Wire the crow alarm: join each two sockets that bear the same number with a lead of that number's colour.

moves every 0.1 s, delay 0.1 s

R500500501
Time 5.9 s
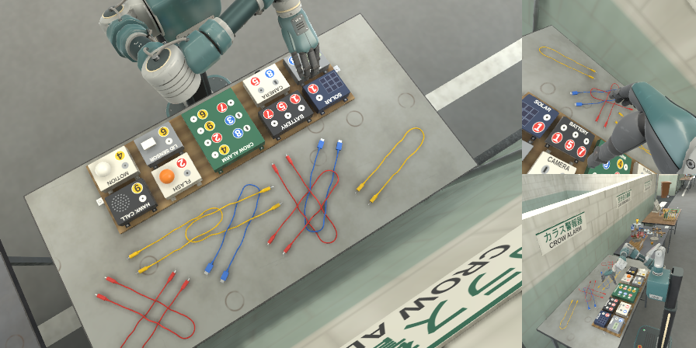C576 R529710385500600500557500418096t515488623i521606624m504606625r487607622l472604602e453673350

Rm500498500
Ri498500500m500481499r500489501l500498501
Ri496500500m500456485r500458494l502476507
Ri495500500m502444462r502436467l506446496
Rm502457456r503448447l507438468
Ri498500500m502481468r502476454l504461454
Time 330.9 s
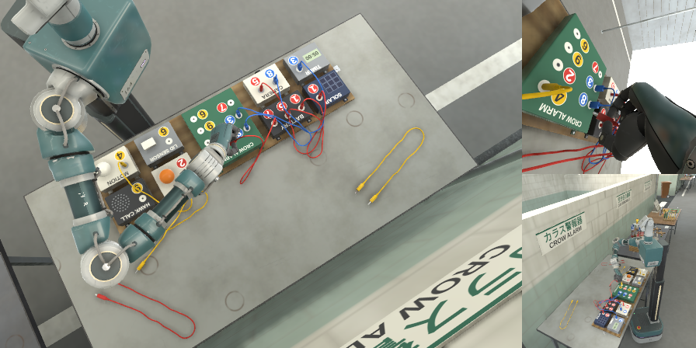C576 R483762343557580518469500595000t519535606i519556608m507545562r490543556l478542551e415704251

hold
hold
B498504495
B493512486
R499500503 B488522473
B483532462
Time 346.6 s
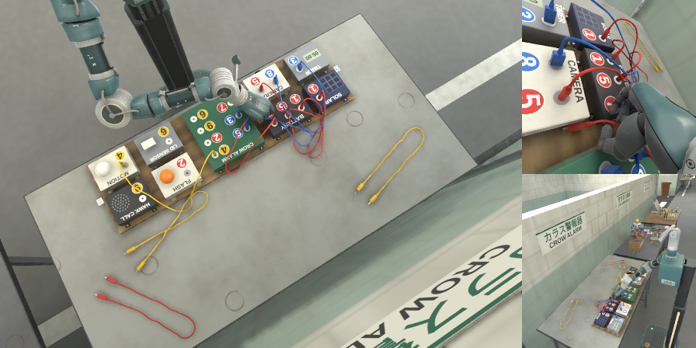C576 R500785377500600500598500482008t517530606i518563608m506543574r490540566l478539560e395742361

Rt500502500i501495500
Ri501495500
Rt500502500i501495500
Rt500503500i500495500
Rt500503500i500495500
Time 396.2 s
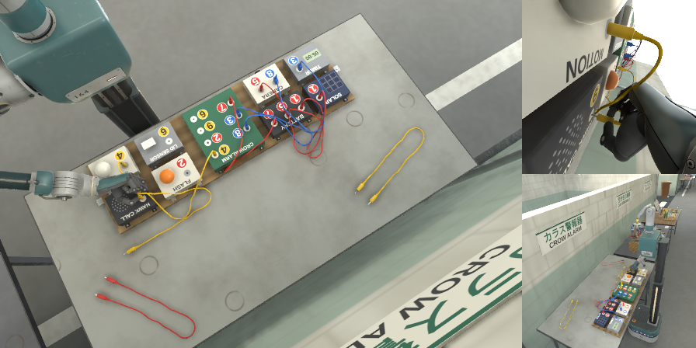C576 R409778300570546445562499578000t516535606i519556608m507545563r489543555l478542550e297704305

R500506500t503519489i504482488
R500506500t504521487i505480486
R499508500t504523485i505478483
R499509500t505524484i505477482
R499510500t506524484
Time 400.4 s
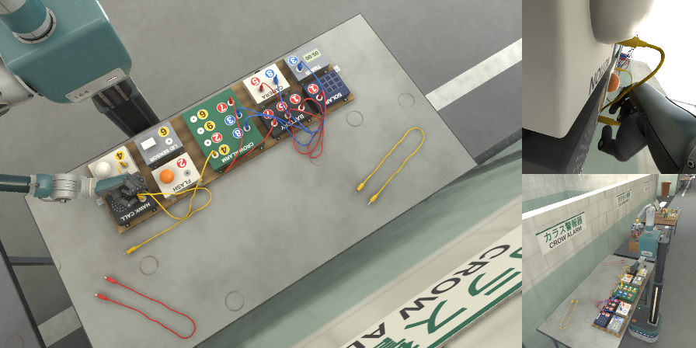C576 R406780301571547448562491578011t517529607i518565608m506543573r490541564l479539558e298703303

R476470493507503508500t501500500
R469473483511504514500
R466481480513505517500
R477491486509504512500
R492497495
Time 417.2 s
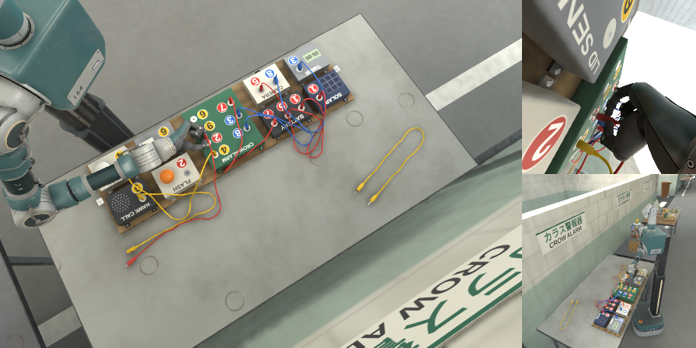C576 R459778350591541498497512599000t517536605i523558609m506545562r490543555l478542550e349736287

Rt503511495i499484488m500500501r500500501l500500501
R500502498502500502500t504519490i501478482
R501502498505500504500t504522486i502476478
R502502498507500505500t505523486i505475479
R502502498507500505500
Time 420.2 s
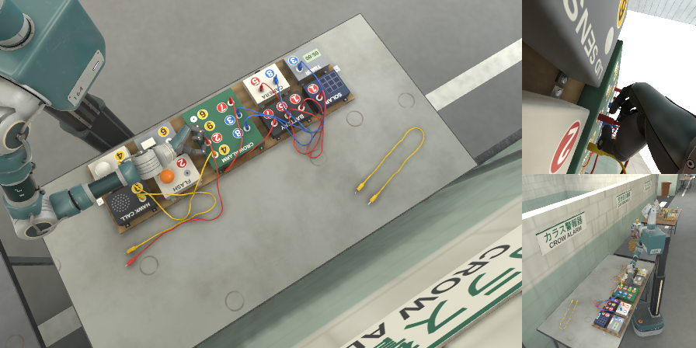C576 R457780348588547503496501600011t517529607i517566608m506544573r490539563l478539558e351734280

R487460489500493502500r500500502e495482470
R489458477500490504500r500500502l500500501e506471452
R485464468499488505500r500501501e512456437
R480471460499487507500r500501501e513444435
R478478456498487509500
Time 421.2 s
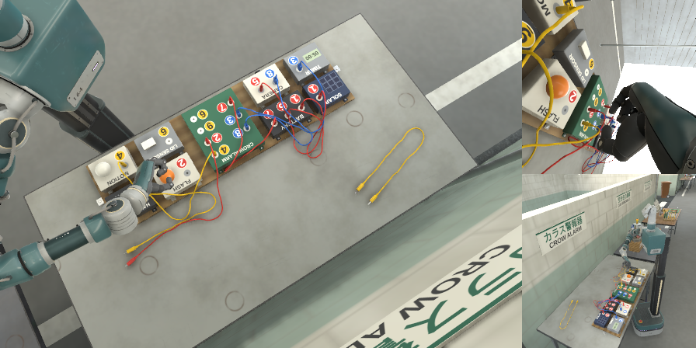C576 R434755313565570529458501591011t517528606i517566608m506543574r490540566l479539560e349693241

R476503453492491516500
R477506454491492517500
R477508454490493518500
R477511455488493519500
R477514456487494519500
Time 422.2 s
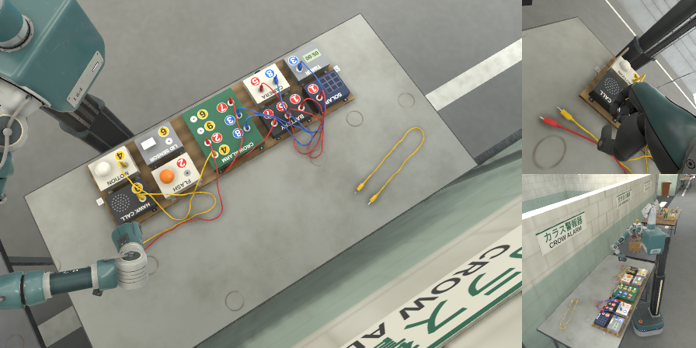C576 R408769264501600500436500577011t517528606i517566608m506543574r490540566l479539560e353686237

R485536472481498523500
R489537480482498521500
R492536487483498518500
R496530494487499513500
R498523498492499508500
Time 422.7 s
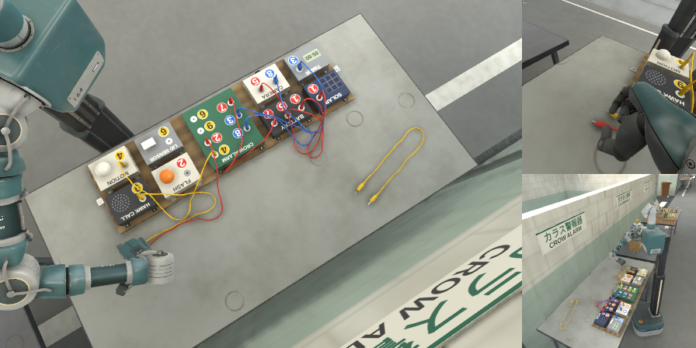C576 R400787251466589470434500575011t517528606i517566608m506543574r490540566l479539560e367702242

R499513500
hold
hold
hold
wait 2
R498501503
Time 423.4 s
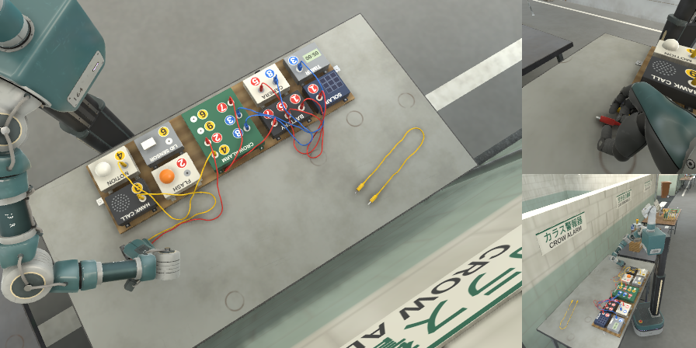C576 R400791250462586466433500574011t517528606i517566608m506543574r490540566l479539560e371707245

R497503504
R497503505500499500500
R498503505
R498504506
R497504505500499499500
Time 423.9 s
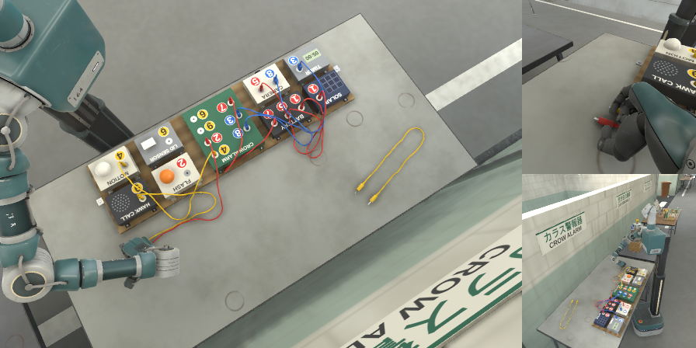C576 R399793252463586466432500574011t517528606i517566608m506543574r490540566l479539560e371707245

R497504504
R499504503
R500505502
R500505501
R500505501
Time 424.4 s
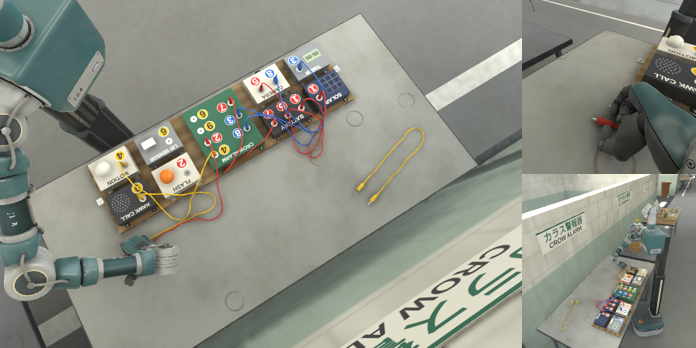C576 R398796253463586465432500573011t517528606i517566608m506543574r490540566l479539560e371709246

R500505501
R499499501
hold
hold
hold
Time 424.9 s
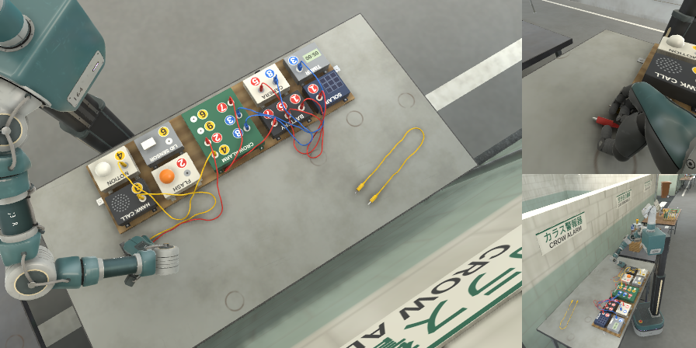C576 R398796253463587466432500573011t517528606i518565608m506543574r490540566l479539560e371709246

hold
hold
hold
R501498501500500500500
R500496500
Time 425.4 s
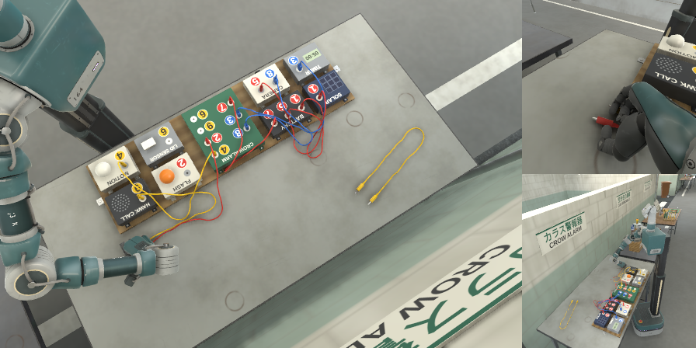C576 R398796253464586466432500573011t517528606i518565608m506543574r490540566l479539560e371709246

R493496495
R485498488
R481499485
R482499486
R489499492
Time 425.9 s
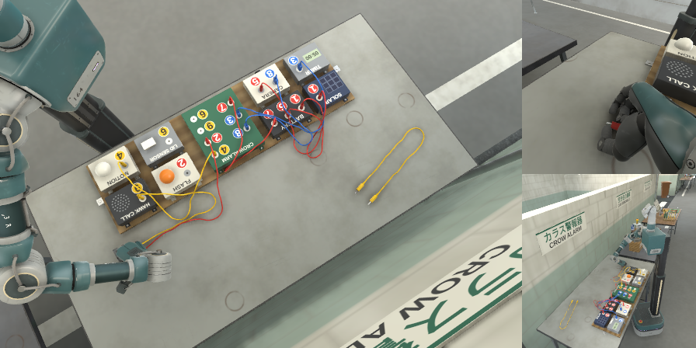C576 R393795247464587466432500573011t517528606i518566608m506543574r490540566l479539560e368706244

hold
R500499501
hold
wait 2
R499500501
hold
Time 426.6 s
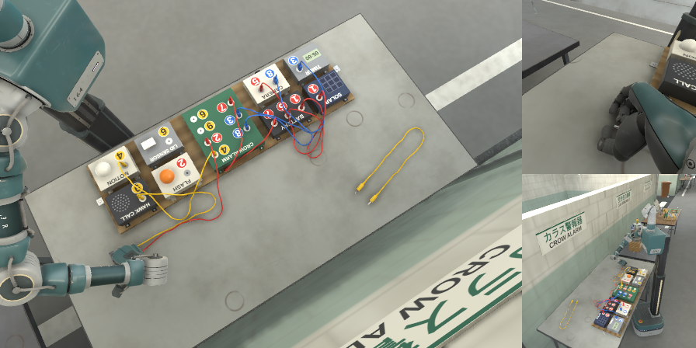C576 R391795246464587466432500573011t517528606i518566608m506543574r490540566l479539560e366705243

R499499501
R499499501
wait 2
R500501502
R500503502
R499504501500499500500
R499504501
R500504501
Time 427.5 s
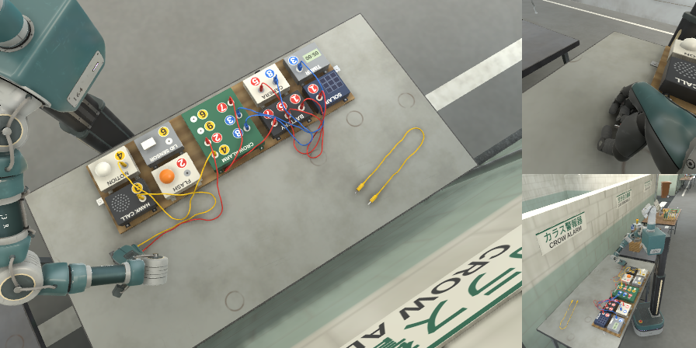C576 R391796246464587466431500573011t517528606i518566608m506543574r490540566l479539560e366705244

R500505502
R500505502500500500500
R500499501
Rr500500502
Rr500500502
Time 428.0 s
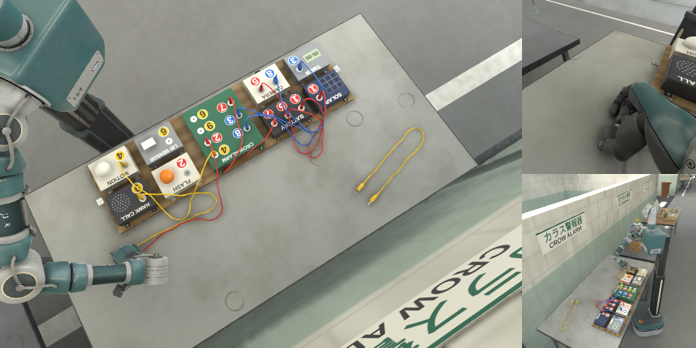C576 R391798246464587466431500572011t517528606i518566608m506543574r490540565l479539560e367706244

Rr500500501
hold
hold
hold
hold
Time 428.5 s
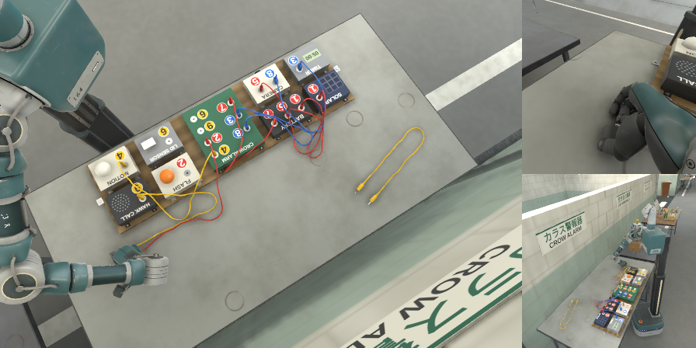C576 R391798246464587466431500572011t517528606i518566608m506543574r490540566l479539560e367706244

R500499502
R500498502500501501500
R503498505r499500500
R507499508
R509500509
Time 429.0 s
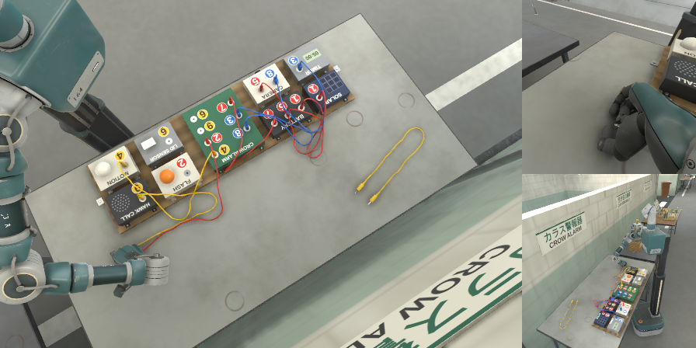C576 R391797246463586466432499573011t517528606i518566608m506543574r490540566l479539560e367706244

R509500509
R508499509r501500500
R508499510
R508500510
R508500509
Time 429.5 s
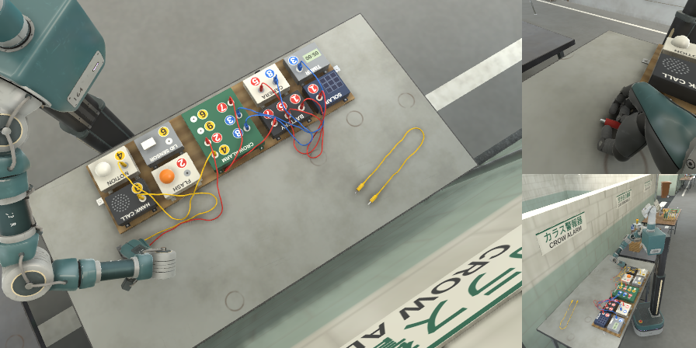C576 R396797251463586466432499573011t517528606i518566608m506543574r490540566l479539560e370708246

R505500506
hold
hold
hold
hold
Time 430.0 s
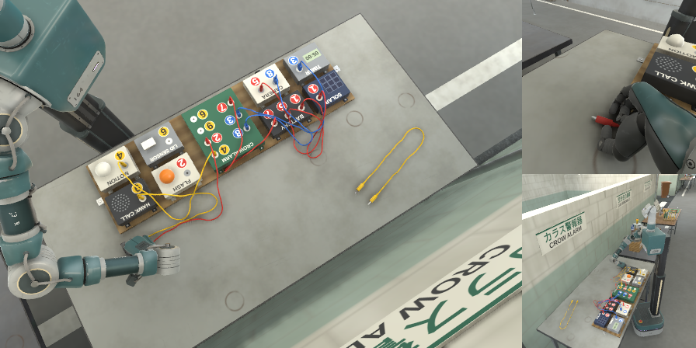C576 R398797253463586466432499573011t517528606i518566608m506543574r490540566l479539560e372710246

R500499501
R500499500499500499500
R499499500
R499500500
R499502501
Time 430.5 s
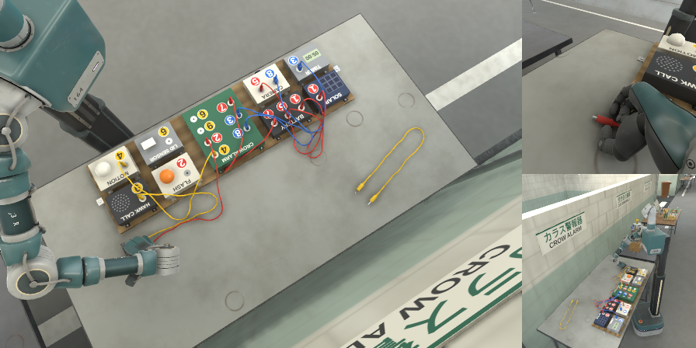C576 R398797253463586466432500573011t517528606i518566608m506543574r490540566l479539560e372709246

R500503501500499499500
R500504501
R499505501
R499499502
hold
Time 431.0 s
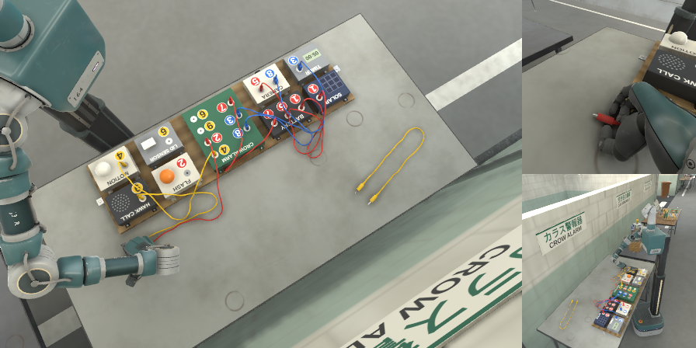C576 R399799252464587466431501573011t517528606i518565608m506543574r490540566l479539560e372710247

hold
hold
hold
hold
hold
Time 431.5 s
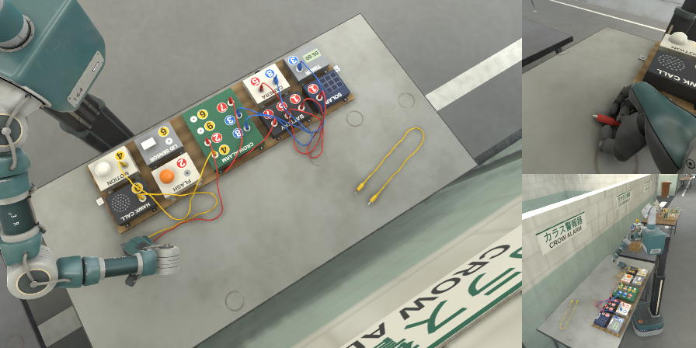C576 R398798252464587465431501573011t517528606i518566608m506543574r490540566l479539560e372710246

Rt500503500i500496500
Rt500505500i500495500
Ri501494500
Ri501494500
Ri501494500
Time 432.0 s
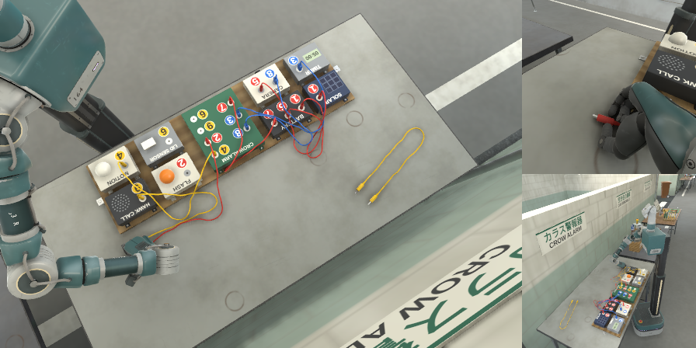C576 R398798252464587465431501573005t517532606i518561608m506543574r490540566l479539560e372710246

Rt500501500i500494500
Rt500502500i500494499
Rt500500499i500498498
Rt501503498i501497497m500500498r500500498l500501498
Rm500500497r500500497l501500497
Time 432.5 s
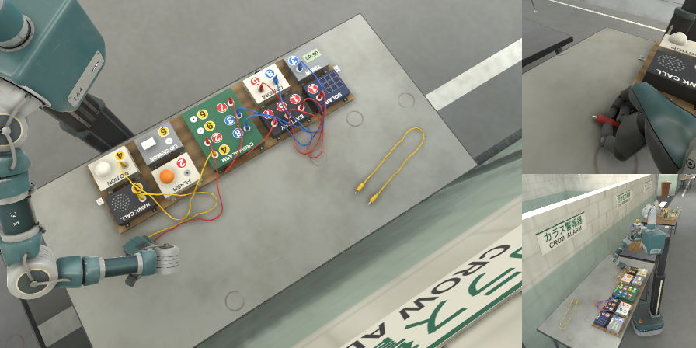C576 R398798253464587465431501573001t517533607i519555609m506543574r490540566l479539560e372710246

Rt501504498i501496498m500500497l501501497
R499501501m500500497r500500497l501501497
R499502501m500500497r500500497
R499503502m500500497l500500498
R499503501t499501500i500496499m500500497r500501497l500500498
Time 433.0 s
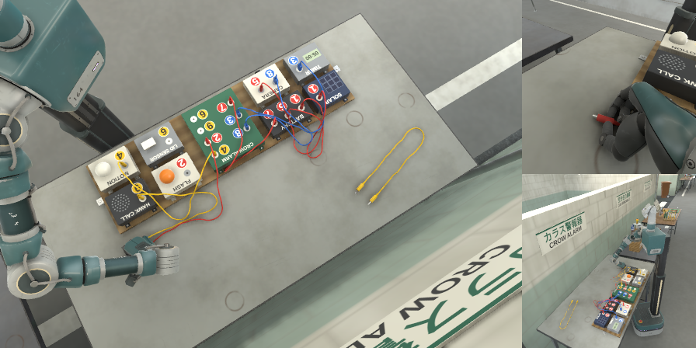C576 R398799252464587465431501573000t518534606i519556608m506543570r491540562l479540555e372710247

R499503501t499502500l500501498
Rt499502499m500501498
Ri501496499m500501498r499501499l500501499
Rt499503499r499501499
hold
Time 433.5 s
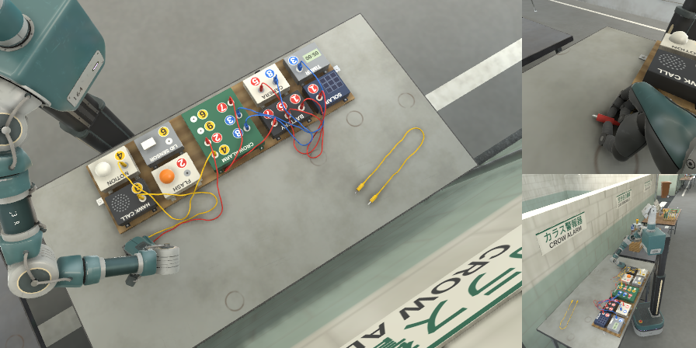C576 R398799252464587465431501573001t518534606i519555608m506544566r490541559l479541553e372710247

Rm500500499r500501499
Rt499505498i500494497
Rt500510495i502489494m500500501
Rt501516491i503484490m500500501
Rm500500499r500500499l500500499
Rr500501498
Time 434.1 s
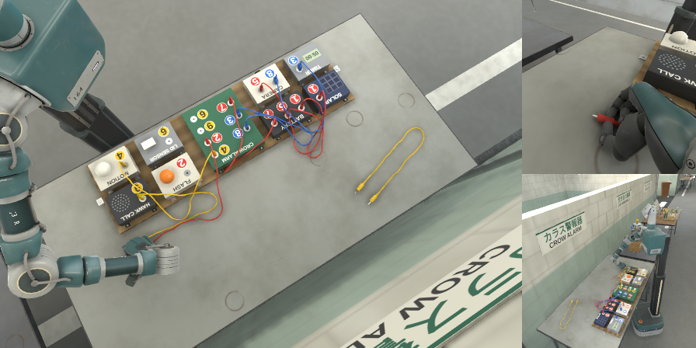C576 R398799252464587465431501573000t518534606i519555607m506544565r490542558l479541553e372710247

R499500501
R499498501
R499496501
R499493502t501514492i503486491m500501499l500501499
R500485502t501509495i502490494m500501498r500500499
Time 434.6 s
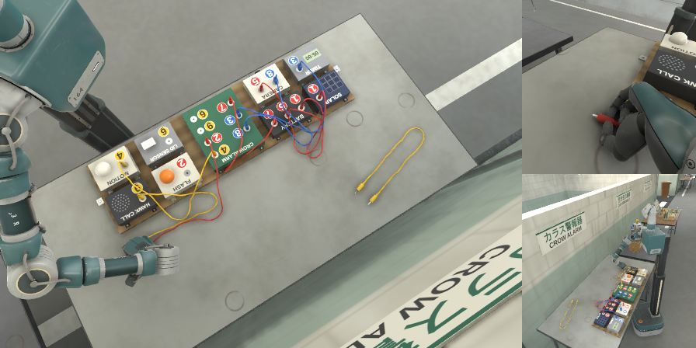C576 R398798252464587465431501573000t518535606i519555608m506544564r490543556l478541552e371709246

R500477502501502499500t500507497i501492496
R501469502504510494500
R501464502507518490500t500508496i500491495
R502462502509522487500m500500501
R503463503509523485500t501509495i502490493
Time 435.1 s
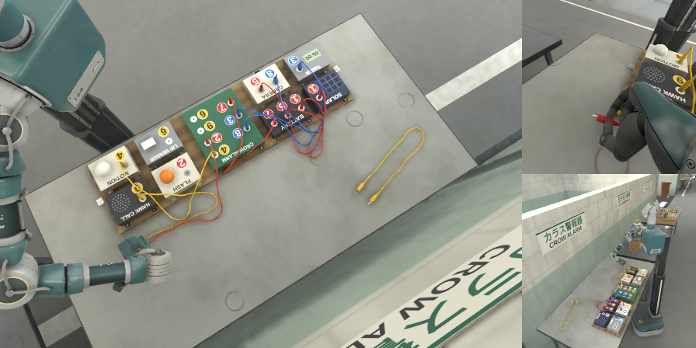C576 R399785253467591475442502581001t517534606i519555609m506545562r490543556l478542551e364700241

R504464503507523483500t501511494i502488492
R504465505506523483500t501513493i502487491
R505466506505523483500t501514492i503485490
R507466507504523482500t502516491i503484489
R509466508502523481500
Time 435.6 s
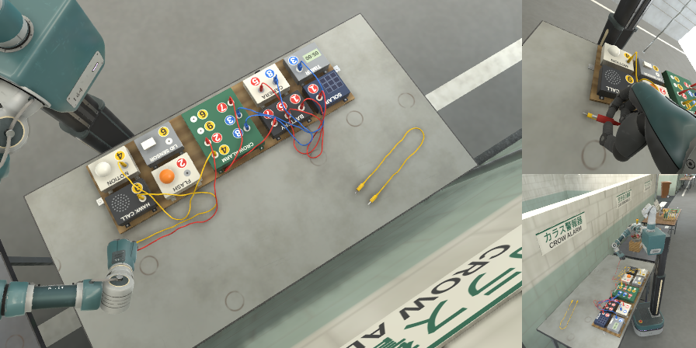C576 R402766256490599497480501598001t517535606i520555609m506545563r490543556l478542551e346677237

R510467509500523481500
R512469512499523482500
R515472514497523482500
R518477517495523482500
R521484519494524482500
